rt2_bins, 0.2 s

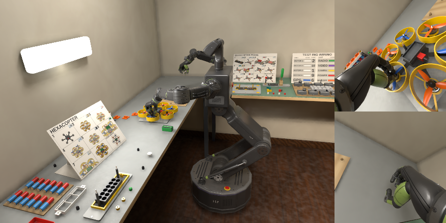R 399 -393 1010, 1 0 -100, 94 -34 1, 11, tips 17 29 106, 18 65 108, 6 44 74, -10 40 66, -21 39 59. L 461 254 882, 5 -2 -100, -94 34 -6, 1, tips 20 -39 123, 25 -57 126, 5 -54 124, -10 -41 57, -22 -41 52. Base. Camera -224 1731 1590, 33 -86 -39, -94 -33 -8

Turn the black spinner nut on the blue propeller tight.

0 128 128 128 128 128 128 227 128 128 128 128 128 128 128 128 128 128 128 128 128 128 128 128 128 128 128 128 130 255 128 130 129 128 125 129 128 127 128 128 127 128 128 127 127 128 128 128
